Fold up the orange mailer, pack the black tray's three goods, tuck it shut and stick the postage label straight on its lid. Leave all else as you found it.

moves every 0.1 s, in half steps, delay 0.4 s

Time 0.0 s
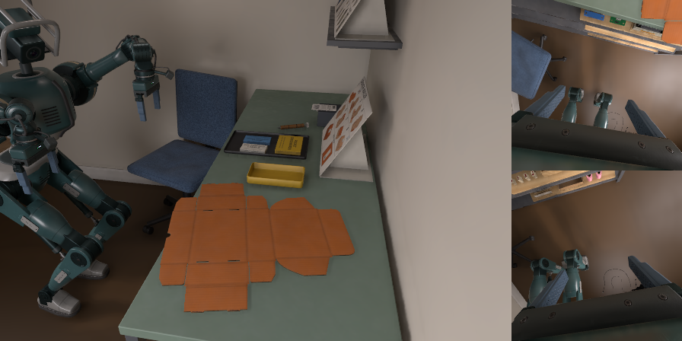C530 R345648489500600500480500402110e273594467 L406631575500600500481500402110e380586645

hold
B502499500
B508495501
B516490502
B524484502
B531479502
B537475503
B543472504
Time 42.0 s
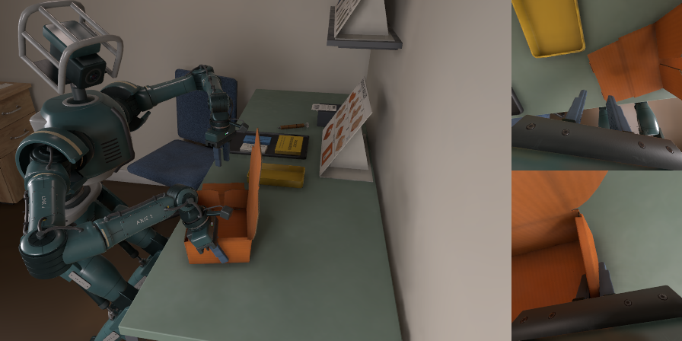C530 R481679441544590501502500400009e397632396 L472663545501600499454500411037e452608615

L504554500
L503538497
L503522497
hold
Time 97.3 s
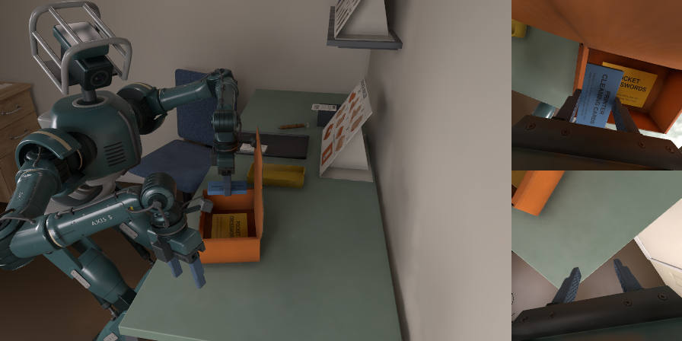C530 R465652396517598498578485440060e384622392 L480657488500600501505501400054e472599562

L506576481
L504558495
L501538498
L500522500
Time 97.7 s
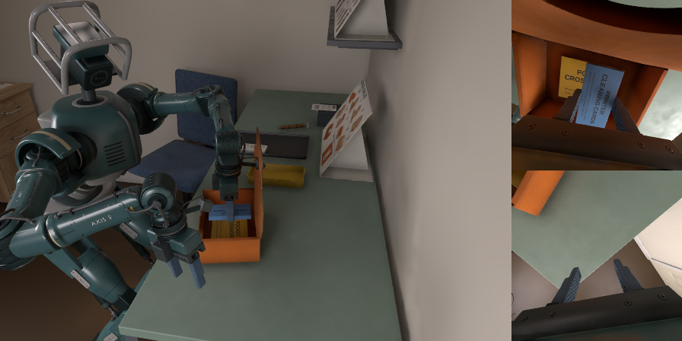C530 R465652396517598498578485440060e384621392 L483664466500600501505501400054e466606539

L500512500
L500506500
hold
hold
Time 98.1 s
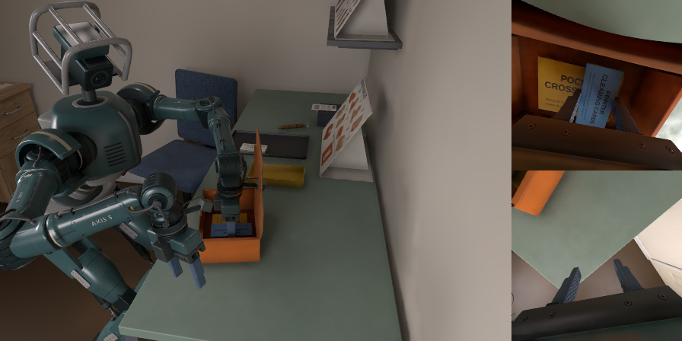C530 R465652396517598498578485440060e385622392 L483677464500600500505500400054e466613536

hold
L500500500500500500510
hold
hold
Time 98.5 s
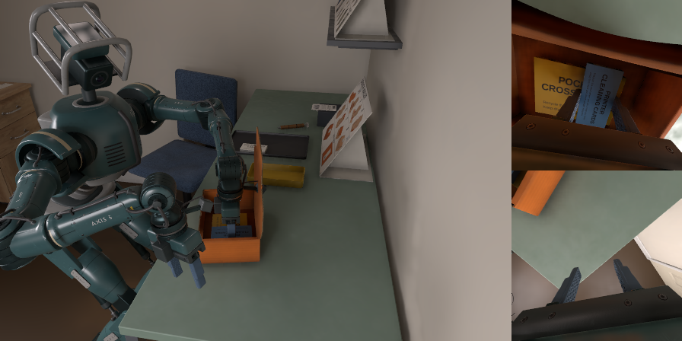C530 R465652396517598498578485440060e385622392 L483678464500600500505500400054e466614536

hold
L496478500
L491440501
L485406509
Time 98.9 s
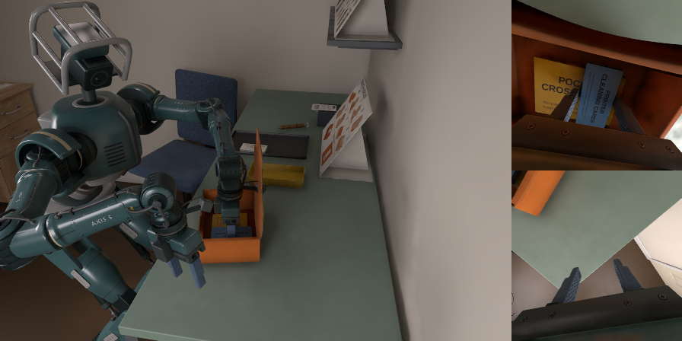C530 R465652396517598498578485440060e385622392 L483678464500600500505500400064e466614536

L482394527e504434532
L482418560500500500509e518438566
L483458597e533458603
L486492622e536478626
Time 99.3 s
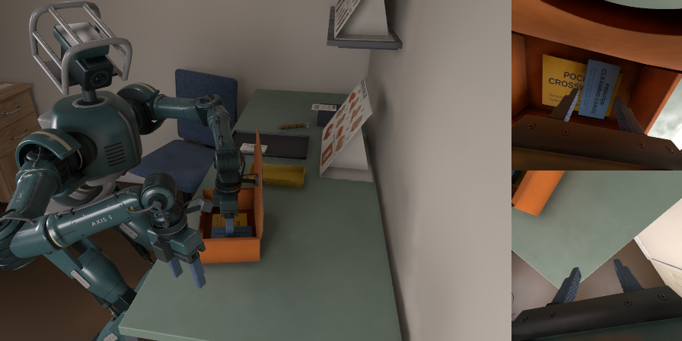C530 R465652396517598498578485440060e385622392 L482670464500600500505500400064e466611537

L489502630499502502500e529488633
L488504632502506501500e517492631
L486504631502508501500e505496628
L486504631502508501500e494502628
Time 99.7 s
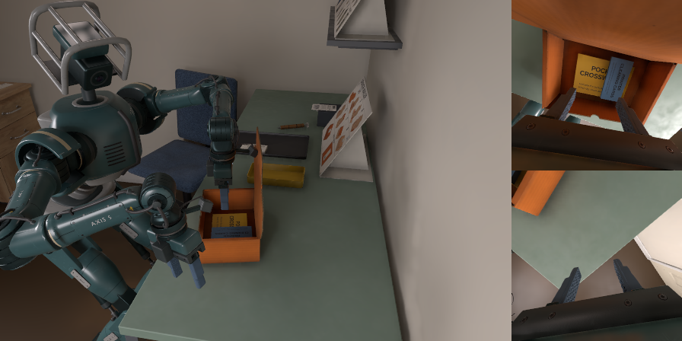C530 R465652396517598498578485440060e384621392 L479656479501600500505500400073e469599550

L486504633501508503500e483506628
L487504634501508503500
L486506631502508501500
L495506630502508501500
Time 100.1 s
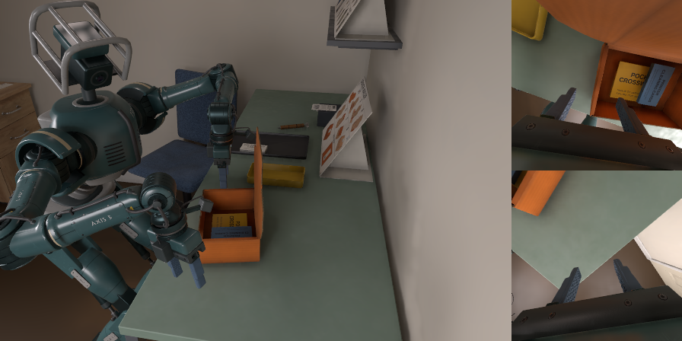C530 R465652396517598498578485440060e384621392 L476656506501600499501499400073e473597578

L506502630502510501500
L522502628502510501500
L539502625502508501500e434532591
L549506622502508501500e433528576
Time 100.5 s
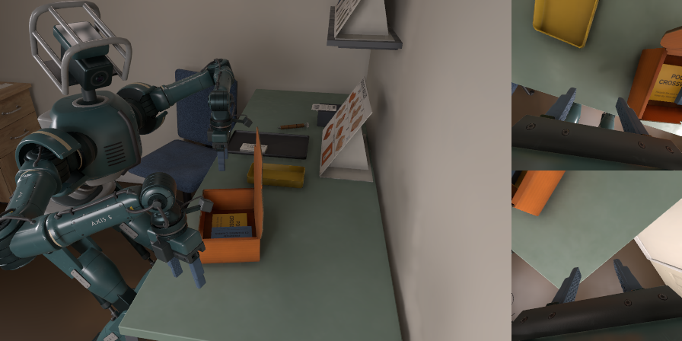C530 R465652396517598498578485440060e384622392 L473657534501600499495499400073e468600606

L551510621502508501500
L549520620502508501500
L549528620502508501500
L548532618502508501500
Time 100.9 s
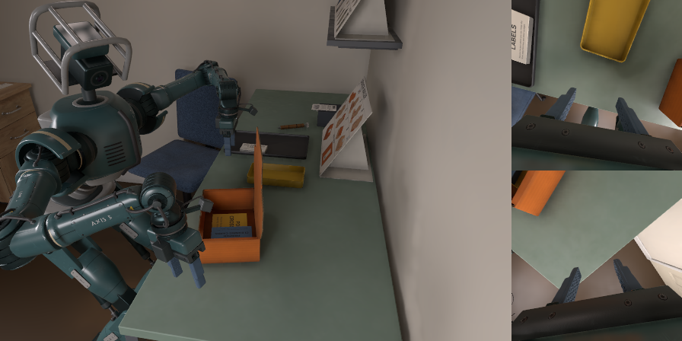C530 R465652396517598498578485440060e384622392 L479657560501600499489499401073e455607629

L548532613502508501500
L544528603502508501500
L535524586502506501500
L525518560501504498500
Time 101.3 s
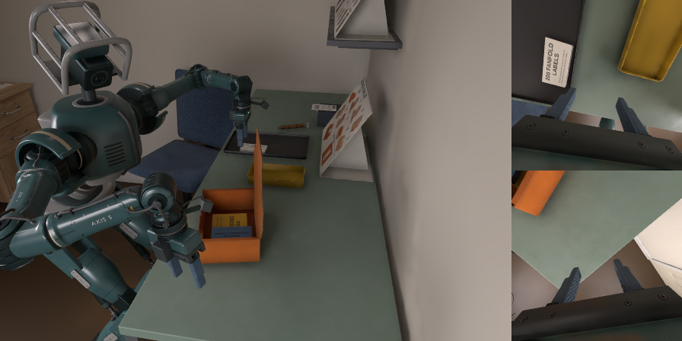C530 R465652396517598498578485440060e384622392 L490661585500600499483499402073e442614641

L512510529
L503502508
hold
hold
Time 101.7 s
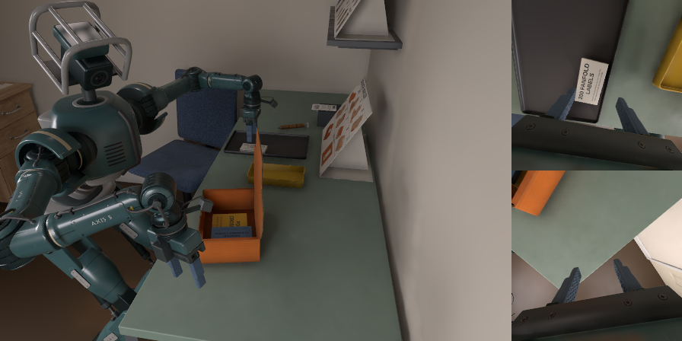C530 R465652396517598498578485440060e384622392 L498666604499600500478499402073e436619645

L501522503
L501542503
L500552504
L501546503
L502534501
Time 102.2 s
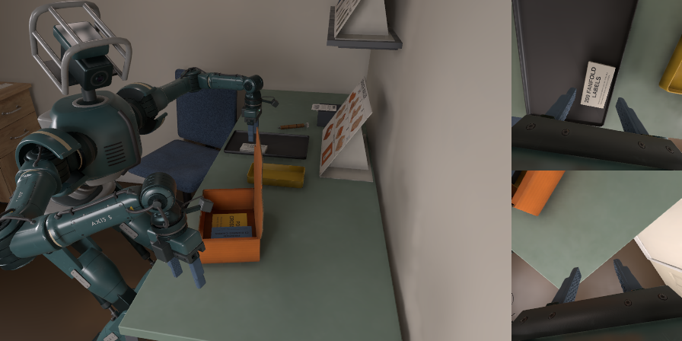C530 R465652396517598498578485440060e384622392 L499667606500600500477500403073e435619646

L500526500
L500516500
L500510500
hold
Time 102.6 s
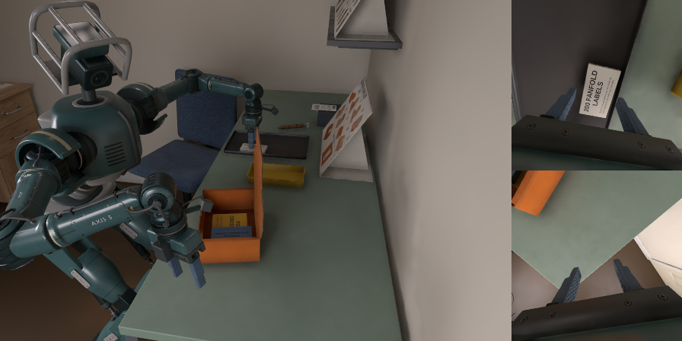C530 R465652396517598498578485440060e384622392 L499676607500600500477500403073e434621646

hold
hold
L500506500502500501478
hold
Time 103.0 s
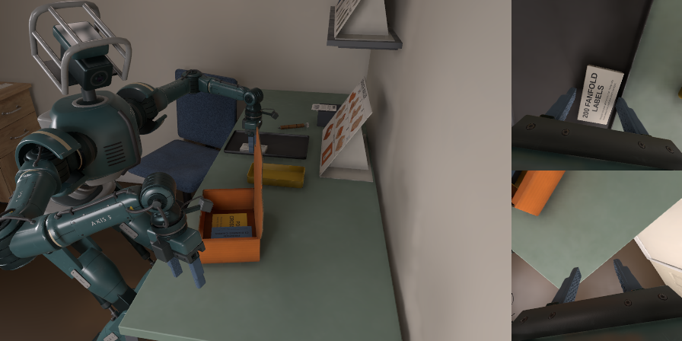C530 R465652396518598498578485440060e384621392 L499680607500600499477500403073e434621646

hold
hold
hold
L500506504502498501493
hold
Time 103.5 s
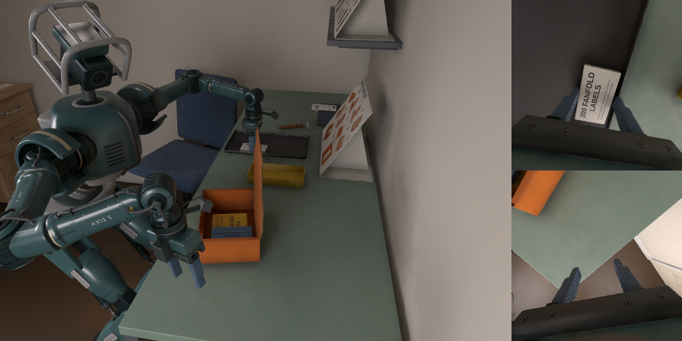C530 R465652396517598498578485440060e384622392 L499680607500600499477499403058e435621646

L500506504502500501504
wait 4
L497466497
L493428486
L480410455501496498500
L467420423500494500500e521476487
L459440401502492501500e532472481
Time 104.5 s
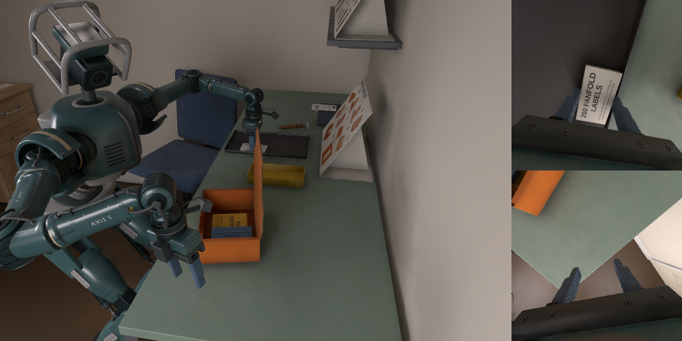C530 R465652396517598498578485440060e384622392 L499680607500600499477499403057e435621646

L454458387501490503500e541468474
L451474384499488502500e546470467
L450482381499488502500e551466461
L451492380500488500500
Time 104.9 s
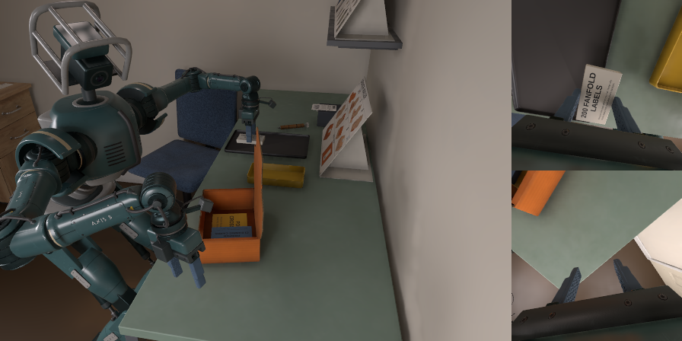C530 R465652396517598498578485440060e384621392 L495664598501600500480500402057e436618645

L451498378500488500500
L454500377497490501500
L463500376497490501500e565462412
L477500373497488501500e563462396
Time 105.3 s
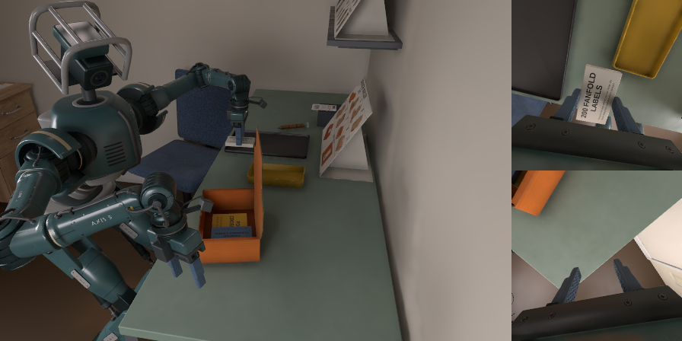C530 R465652396517598498578485440060e384622392 L485657574500600501487501401057e446611638

L494500370498488499500e559468384
L507500369498488499500e552478376
L517500371498490499500e542484374
L523500368497494501500e531492374
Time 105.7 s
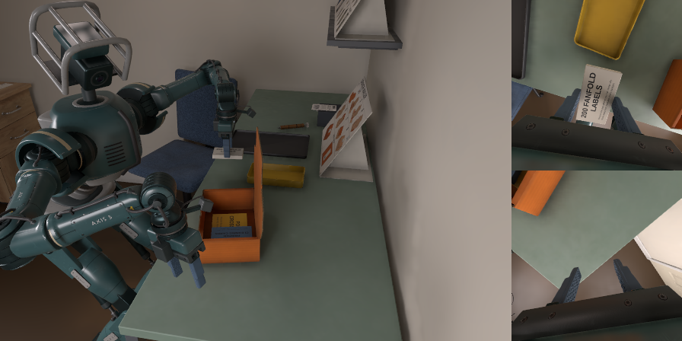C530 R465652396517598497578485440060e384621392 L476657549500600501495501400057e460604622

L523500368e521498372
L523502368498498499500e510502372
L521506372e501508374
L520528389e496522390
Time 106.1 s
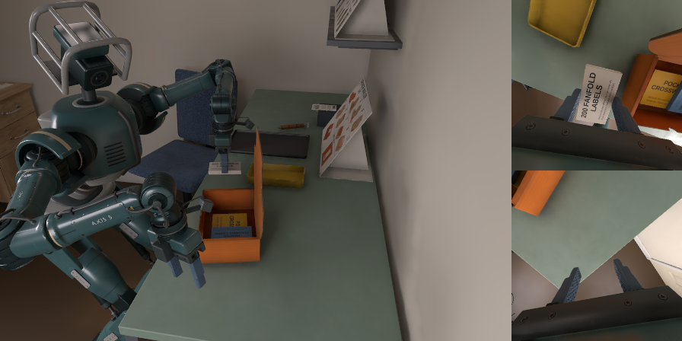C530 R465652396517598498578485440060e384621392 L476657522500600501504501400057e471598596

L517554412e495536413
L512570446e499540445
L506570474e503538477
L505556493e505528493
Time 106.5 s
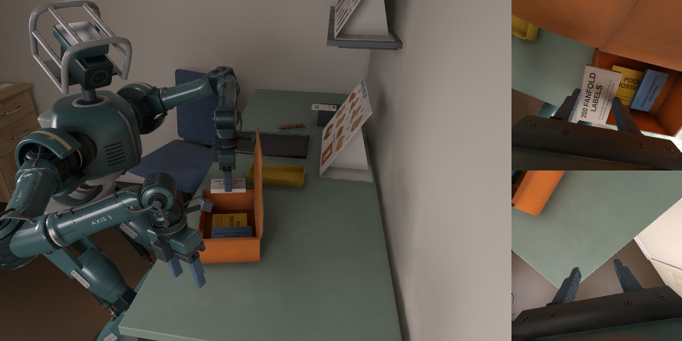C530 R465652396517598497578485440060e384621392 L480658495500600501506501400057e473599569

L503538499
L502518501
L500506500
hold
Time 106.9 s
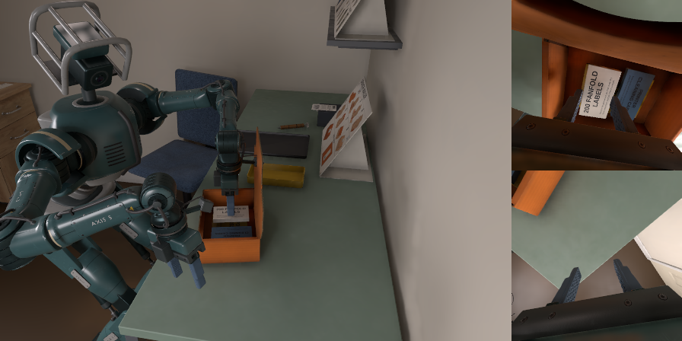C530 R465652396517598498578485440060e384622392 L482670482500600501505501400051e473606556

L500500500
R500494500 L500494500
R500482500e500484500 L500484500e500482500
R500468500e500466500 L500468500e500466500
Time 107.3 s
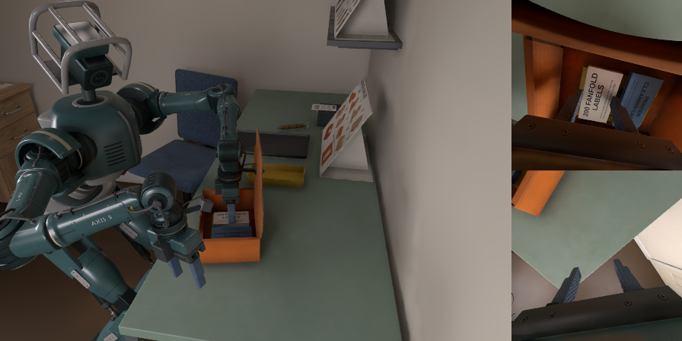C530 R465652396517598498578485440060e384621392 L482675482500600500505500400051e474608556

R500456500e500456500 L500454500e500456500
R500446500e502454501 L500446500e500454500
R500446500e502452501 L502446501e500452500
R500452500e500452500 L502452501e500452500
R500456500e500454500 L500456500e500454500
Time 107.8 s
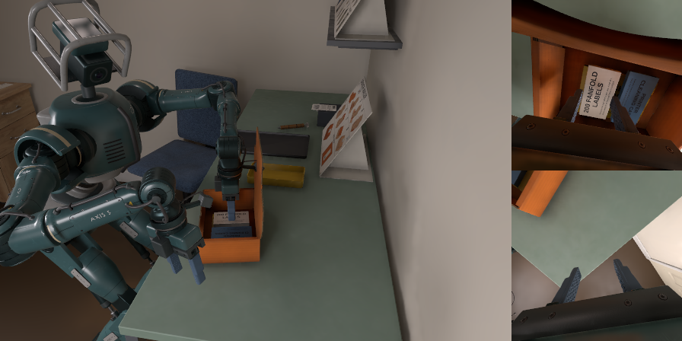C530 R465648396517598498578485440060e385618392 L482671482500600500505500400051e473605556

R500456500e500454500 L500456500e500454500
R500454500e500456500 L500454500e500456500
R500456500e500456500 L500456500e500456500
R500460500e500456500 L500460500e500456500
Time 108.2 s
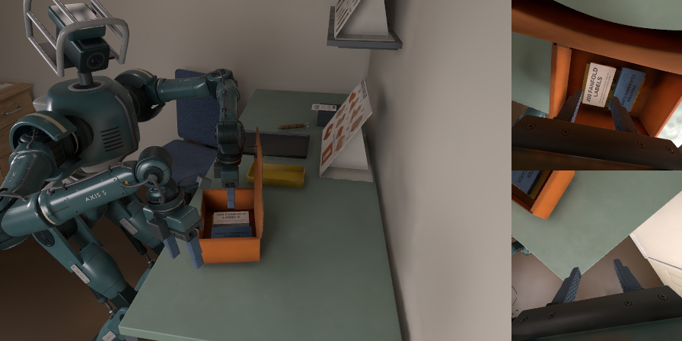C530 R465637396517598498578485440060e385608392 L482660482500600500505500400051e473595556

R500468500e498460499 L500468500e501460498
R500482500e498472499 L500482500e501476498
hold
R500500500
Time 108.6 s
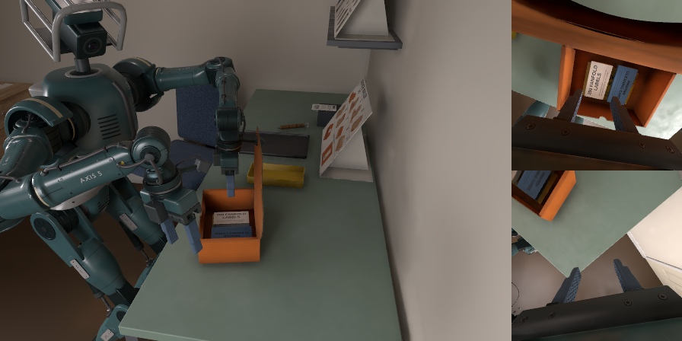C530 R465628396517598498578485440060e385598392 L482651482500600500505500400051e473585556

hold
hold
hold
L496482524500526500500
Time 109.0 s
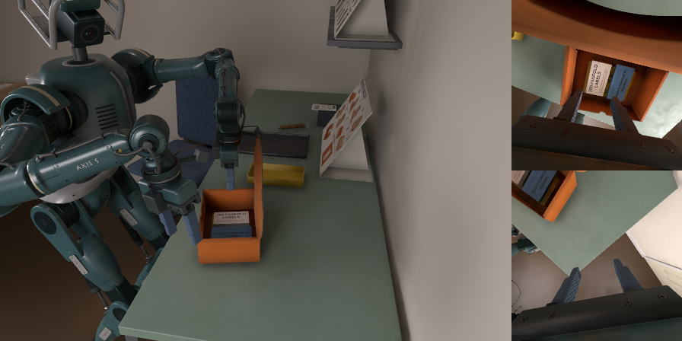C530 R465624396517598498578485440060e384593392 L482647482500600500505500400051e474580556

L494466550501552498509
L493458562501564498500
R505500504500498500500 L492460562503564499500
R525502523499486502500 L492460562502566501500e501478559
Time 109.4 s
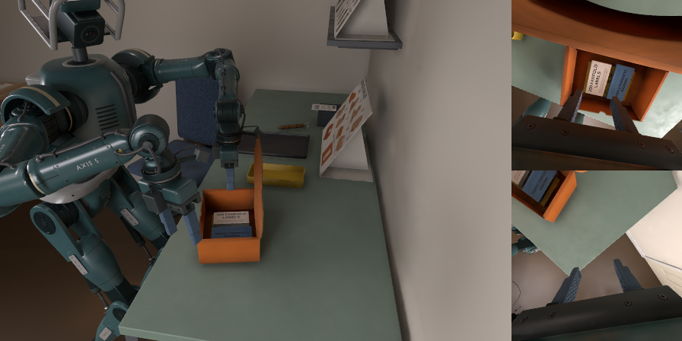C530 R465623396517598498578485440060e384593392 L482646482500600500505500400051e474580556

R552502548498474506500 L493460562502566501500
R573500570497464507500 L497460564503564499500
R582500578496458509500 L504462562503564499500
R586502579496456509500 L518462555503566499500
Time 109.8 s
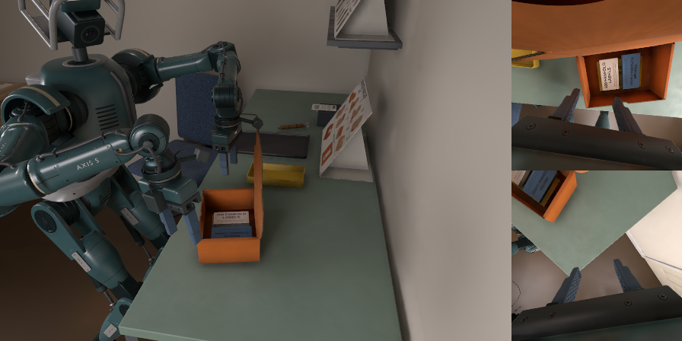C530 R465623397518598498579485440060e385593392 L481639494501600500464501407060e475576568

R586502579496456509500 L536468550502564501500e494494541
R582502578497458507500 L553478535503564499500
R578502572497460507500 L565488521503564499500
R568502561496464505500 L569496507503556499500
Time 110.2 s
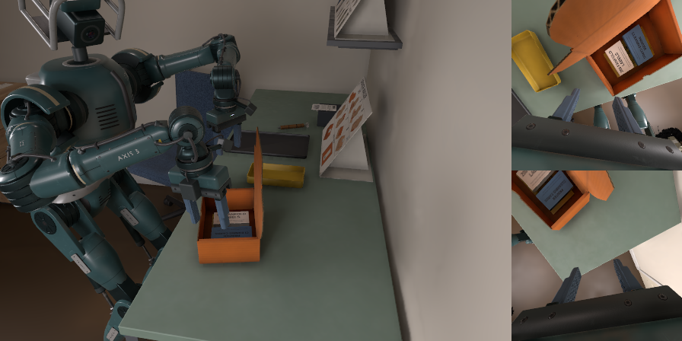C530 R479623409513599500591488461060e402592398 L481630507503600500425502434060e475573582

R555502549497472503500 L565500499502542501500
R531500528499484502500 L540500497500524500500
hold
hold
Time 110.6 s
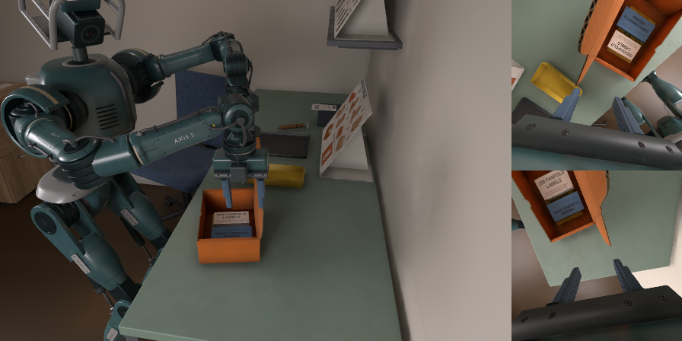C530 R496624425505600501599495492060e422589414 L491625515503600500403503475060e474574588

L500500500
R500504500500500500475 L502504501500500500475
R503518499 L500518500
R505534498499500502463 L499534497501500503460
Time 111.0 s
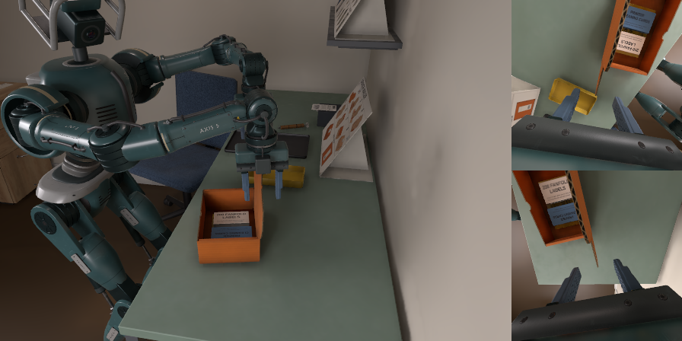C530 R504624432503600500600497505060e430587424 L500625515503600500400503495060e475575586

R504544500 L499544497501498503468
R502542501499500502463 L501542498499498502460e502510501
R500528500 L500528500500500500467e501508503
Le500500500
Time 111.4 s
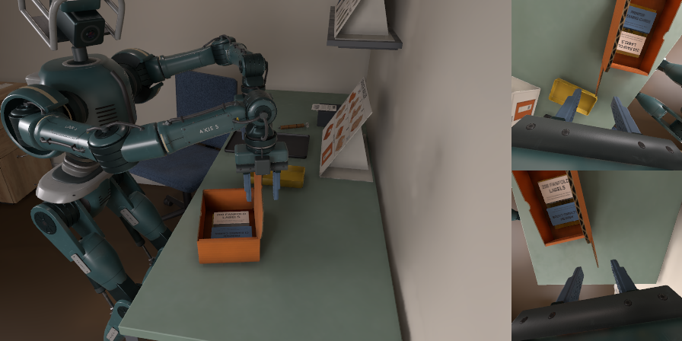C530 R504626432503600500600497505046e430588424 L500627514503600500400503495051e475576586

hold
hold
hold
R497500501501504498500 L498498499500496500500
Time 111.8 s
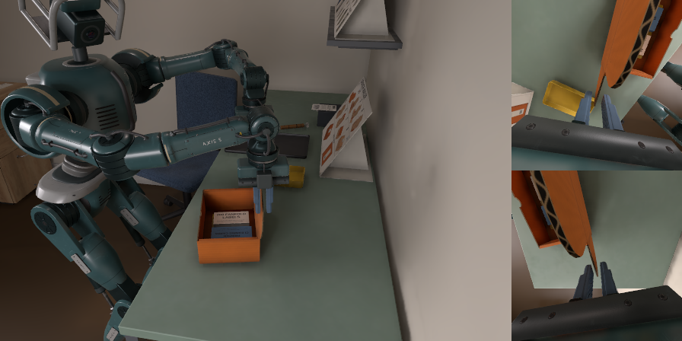C530 R505634432502600500600498505010e430592424 L500635514502600500400502494015e476579586

R482500501502524496500e482502471 L484500498499476497500
R467500501502546496500e467506456 L466500494498454495500
R458502506504566495500e464510452 L459500489498434495500
R457502510506580496500e464512457 L459502485495420496500
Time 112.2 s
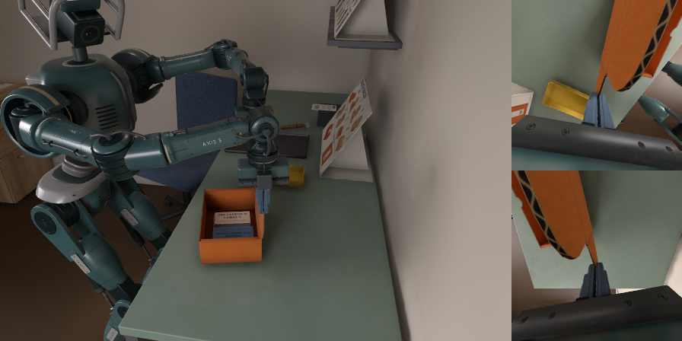C530 R505634432501600500600499505002e430592424 L500635514502600500400502495002e476579586

R458502517508590497500 L460502477493410495500
R458504523509594493500 L460504470492406492500
R457508530511594489500 L463508465490406487500
R458510532515592485500 L463512463488406482500e498480462
